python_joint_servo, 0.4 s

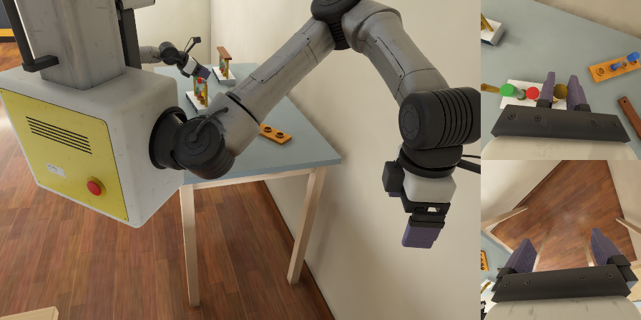R joints 130 23 63 123 63 79 -77, 36 -606 308, 9 -12 -99, -96 -27 -6, 94. L joints 82 40 -85 83 -97 32 2, 712 161 167, 62 -56 -55, -66 -75 0, 23. Torso joints 268. Base. Camera -409 -503 658, 75 32 -58, 42 -90 5
right.servo_j([2.272, 0.396, 1.106, 2.142, 1.104, 1.371, -1.349])
right.gripper.move(0.094)
left.servo_j([1.439, 0.705, -1.486, 1.451, -1.690, 0.566, 0.029])
left.gripper.move(0.023)
torso.move(0.268)
base.move(0.000, 0.000, 0.000)

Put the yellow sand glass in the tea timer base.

left.servo_j([1.429, 0.715, -1.485, 1.452, -1.684, 0.559, 0.014])
left.gripper.move(0.013)
